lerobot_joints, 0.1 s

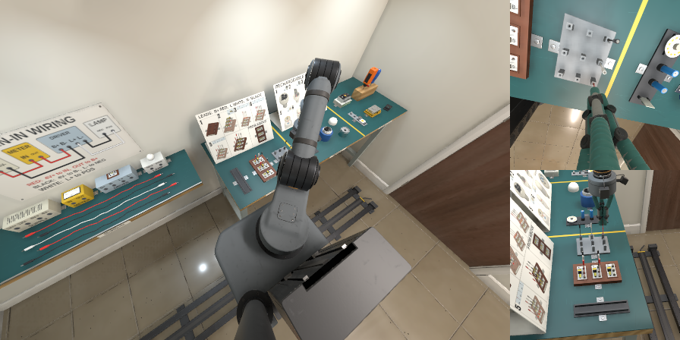R joints 50 0 54 103 -7 27 -116, 403 -405 94, -1 0 -100, 86 -50 -1, 4. Torso joints 873. Camera -2 132 892, 45 -28 -85, -54 -84 0
{"j1.pos": 49.9, "j2.pos": -0.4, "j3.pos": 54.0, "j4.pos": 103.2, "j5.pos": -7.2, "j6.pos": 26.8, "j7.pos": -115.8, "grip.pos": 3, "t1.pos": 873.2}

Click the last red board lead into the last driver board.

{"j1.pos": 50.1, "j2.pos": -0.6, "j3.pos": 50.7, "j4.pos": 103.9, "j5.pos": -7.8, "j6.pos": 29.8, "j7.pos": -116.6, "grip.pos": 0, "t1.pos": 873.2}
